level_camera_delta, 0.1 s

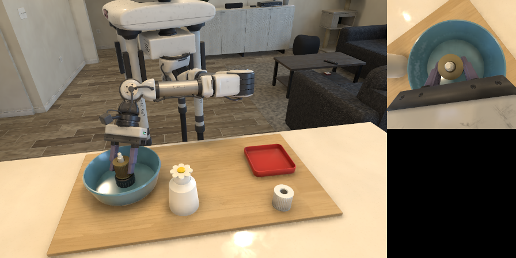R -225 461 555, -14 82 -55, -97 0 25, 46. Camera 1450, -2 52 85, 100 4 0

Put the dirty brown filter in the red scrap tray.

R500470500500500500494
